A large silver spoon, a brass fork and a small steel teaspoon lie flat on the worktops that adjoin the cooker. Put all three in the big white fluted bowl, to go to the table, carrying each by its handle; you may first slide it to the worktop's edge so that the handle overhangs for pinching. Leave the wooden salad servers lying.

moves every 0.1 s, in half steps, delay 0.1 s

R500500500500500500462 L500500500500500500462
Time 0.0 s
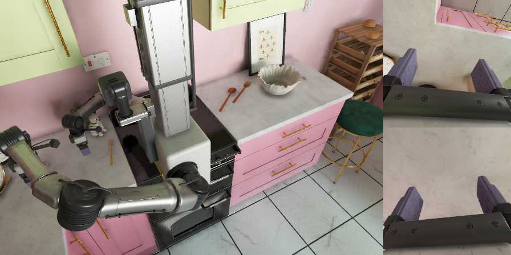C543 R347748479500600500545500411094e380711553 L356683385500600500545500411094e421650337

R501498498 L502502494
R505496497500498500500 L506508484500498500500
R509490492 L512516468500496500500
R515486489500496500500 L519522453500494500500
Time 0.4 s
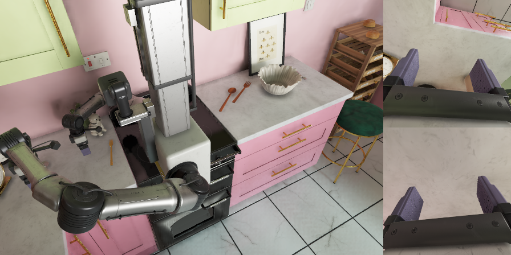C543 R349747478500600500546500411085e379712553 L357685382500600500546500411080e423650334

R520482486500494500500 L525528437500492500500
R524480484500492500500 L532534424500490500500
R526478483500492500500 L534538418500490500500e545516433
R527476481500492500500 L534538418500490500500e548516436
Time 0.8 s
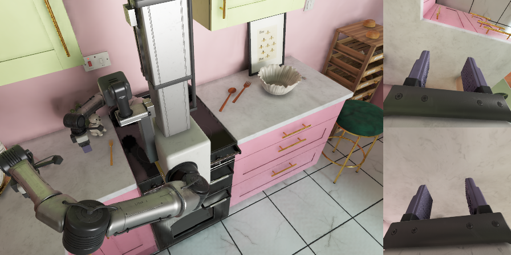C543 R354742474499600500551500414056e378712551 L364693365500600500553500415056e430654320

R527476481500492500500 L534538418500490500500e547520440
R526476483500492500500 L534538418501490498500e550522443
R524480484501494498500 L532536424501490498500
R520482486500494500500 L528530434498492499500
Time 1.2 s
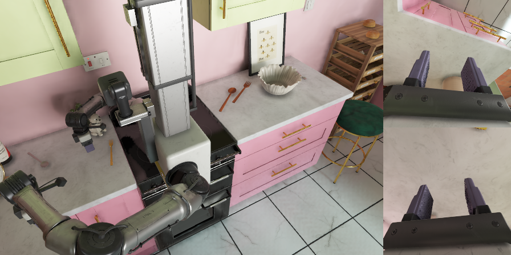C543 R359737471500600500556501417056e374714548 L371700348500600501559500419056e441658308

R515486489e491492495 L521524449498494499500
R511490494498498499500e494486495 L513516466500496500500
R505494497500498497500e495492496 L507508482
L502504494500498500500
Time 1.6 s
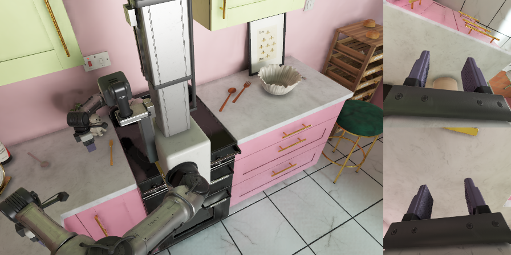C543 R361735469500600500557500418056e373713547 L374703342500600500561500421056e446661303

R501500498500500500500
hold
hold
B500500498
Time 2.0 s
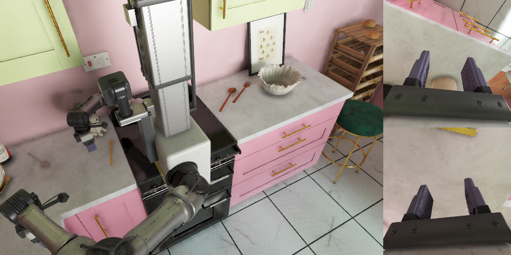C543 R362735469500600500557500418056e373713547 L374704342500600500561500421056e446661303

B500500493
B501500485
B501500476
B502500469
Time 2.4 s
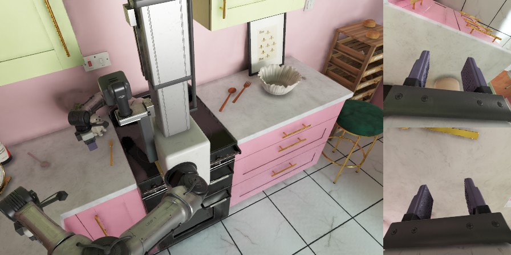C543 R363735473500600500554500416056e377713551 L370703346500600500558500419056e440661304

L500500500 B502500462
B502500455
B502500448
B503501442
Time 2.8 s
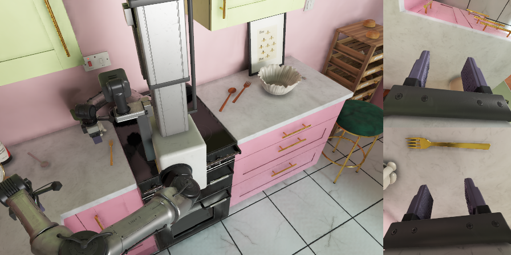C543 R369735489500600500540500409056e393713562 L357703362500600500545500411056e423661309

B503501436
B504500431
B504501427
B504502423
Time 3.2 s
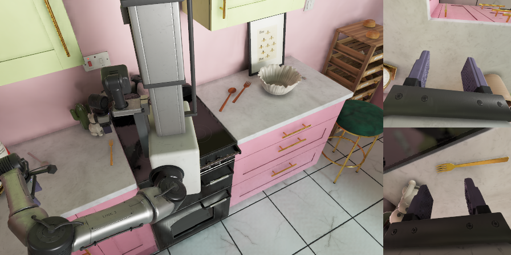C543 R380735507500600500523500403056e419713574 L345703383500600500529500404056e398661321

B504501421
R500500500 B504502418
B504503416
B505502415
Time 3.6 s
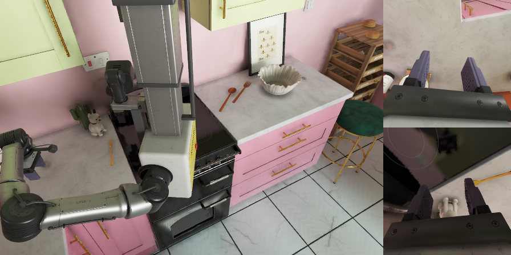C543 R401735527500600500496500400056e453712582 L334703418500600500502500400056e372661341

B504502415
B503503415
B503504416
B504504418
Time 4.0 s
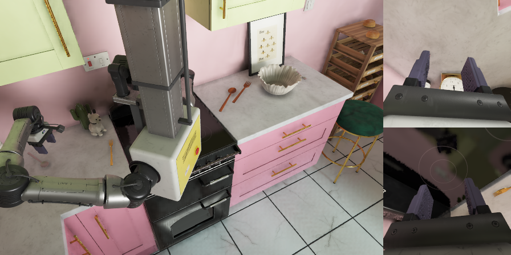C543 R423735539500600500474500403056e489712581 L333704448500600500480500402056e350661368

B504503421
B503503424
B501503428
B501503433
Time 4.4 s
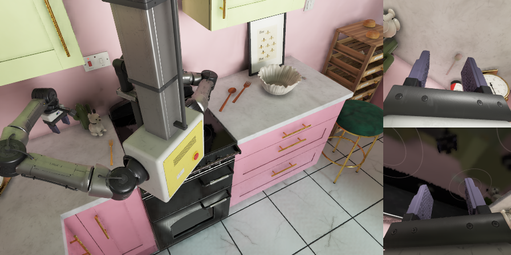C543 R447735546500600500453500412056e521712571 L339703477500600500458500409056e338661395

B502503438
B502503444
B501503450
B500502457
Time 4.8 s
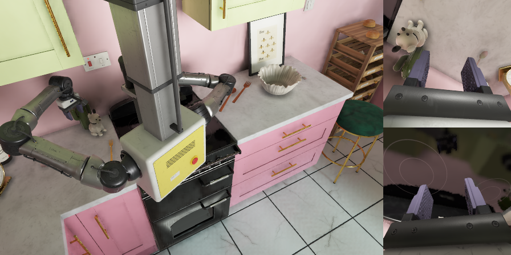C543 R467735547500600500437500422056e543712559 L349703499500600500442500419056e332661417

B500501463
B501501471
B501501479
B500501487
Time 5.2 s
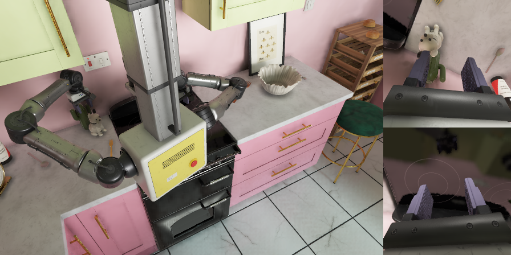C543 R476735547500600500432500427056e554712551 L354703508500600500436500423056e331661429

B499500494
hold
hold
hold
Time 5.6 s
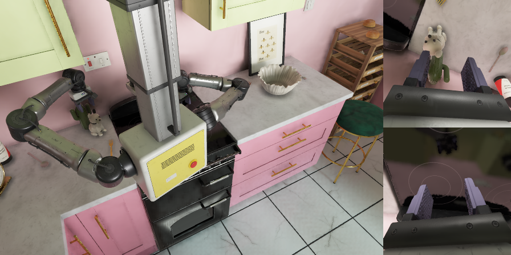C543 R477735546500600500431500428056e555713550 L355703509500600500435500424056e332661430

hold
hold
hold
hold
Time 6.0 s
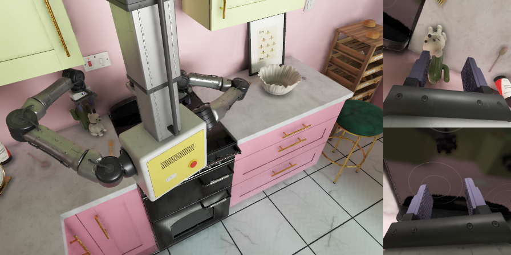C543 R477735546500600500431500428056e555713550 L355703508500600500435500424056e332661430

R490500494500502500500 L488504495
R478502483500504500500e473508516 L476508487
R460502470500506500500e451506526 L456516480500498500500
R443502461500508500500e434502536 L440522474
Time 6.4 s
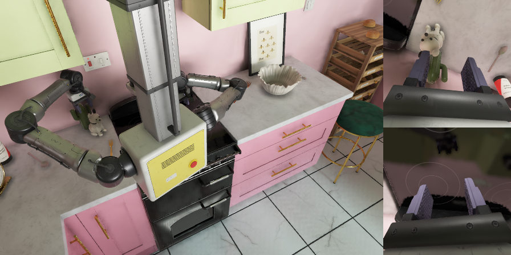C543 R471735542500600500429500430056e550714553 L348706506500600500436500423056e330663427

R427504450500512500500e409496543 L425528467500496500500
R418506442500514500500e392486544 L415532460
R414504438500514500500e387474542 L409536461500496500500
R412504439500514500500e380468534 L410542464500496500500
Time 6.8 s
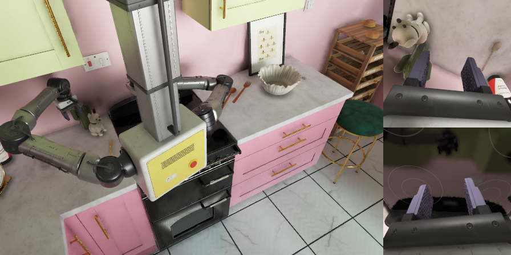C543 R454737530500600501422501437056e528711563 L330713498501600500438500422056e325669417

R414504441499514502500e381476524 L414548468500496500500
R415504439499514502500e379474514 L414552470499496502500
R414504438499514502500e378480505 L416556472499496502500
R414504441500514500500 L416556475502496501500
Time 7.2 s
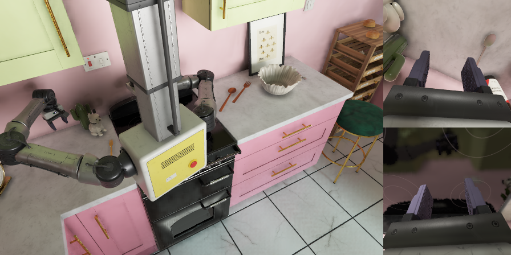C543 R437737518500600500417500445056e502706566 L314723492500600499440500420056e322675411

R414504441500514500500 L416558475
R414504438499514502500 L416556472500496500500
R415504439499514502500 L416556472500496500500
R415506439500514500500e393484465 L416556475502496501500
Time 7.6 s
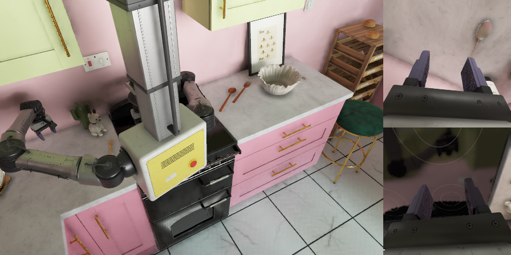C543 R419738506500600500411500454056e476706562 L296735487501600500442500419056e320683409

R415506439500514500500e401466464 L416558475502496501500
R415504442500514503500e406474458 L417556473e497528516
R423502446500512503500 L426560475499496502500e499528523
R433500452499512502500 L435558480
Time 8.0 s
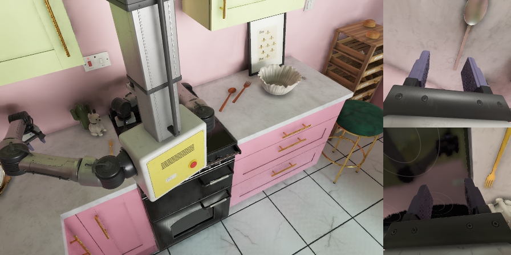C543 R399739492500600501407500464056e456702553 L277749481500600500444500417056e320689412

R451504465 L451560486
R469502478500504500500 L470550492502498501500
R485500490 L486538498
R494500498499502502500 L494526500
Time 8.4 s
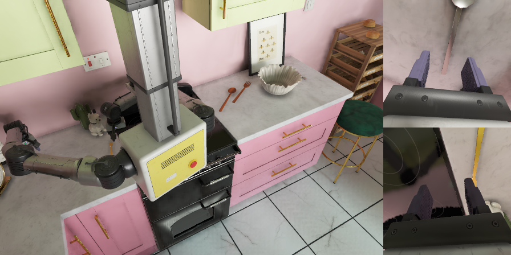C543 R393740488501600500406501467056e448702548 L271758479500600500445500416056e320696416

L499514502
L502504501
hold
hold
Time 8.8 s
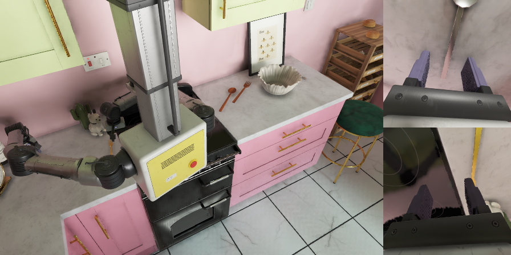C543 R393740488500600500405500468056e448702548 L271760479500600500445500416056e320697416

L500500500500500500478
L500504500
L498510499
L498512499
L501512498500502500500
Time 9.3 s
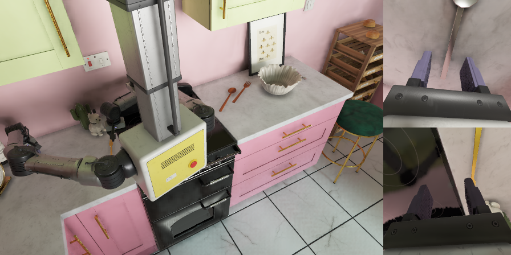C543 R393740488500600500405500468056e448702548 L270761479500600500445500416042e320698416

L501512498
L500512500
L500510500
L500510500
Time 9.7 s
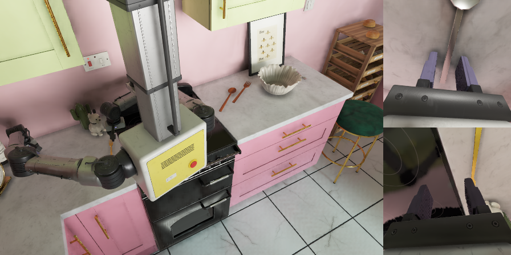C543 R393740488500600500405500468056e448702548 L271764479500600500444500417034e320699417

L500510500
L500510500
L500500500
hold
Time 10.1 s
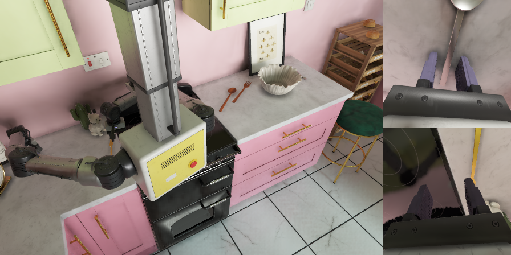C543 R393740488500600500405500468056e448702548 L271765479500600500444500417034e320699417

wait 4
L500500500500500500466
hold
hold
hold
